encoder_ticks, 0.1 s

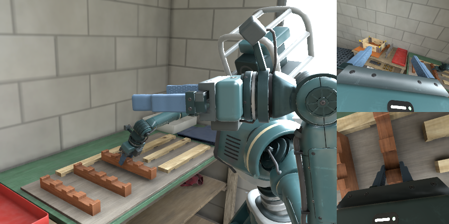R joints 59 72 -75 110 -134 75 86, 471 -421 56, 38 -33 -87, -65 -76 0, 36. L joints 31 71 43 107 -79 83 -6, 372 440 546, 90 -43 -12, -44 -90 -5, 110. Torso joints 375. Base. Camera 399 865 637, -9 -96 -26, -100 8 4
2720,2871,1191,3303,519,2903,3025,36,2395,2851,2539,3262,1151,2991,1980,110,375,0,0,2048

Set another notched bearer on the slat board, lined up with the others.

2714,2869,1189,3296,514,2895,3025,22,2395,2851,2540,3262,1151,2991,1980,110,375,0,0,2048
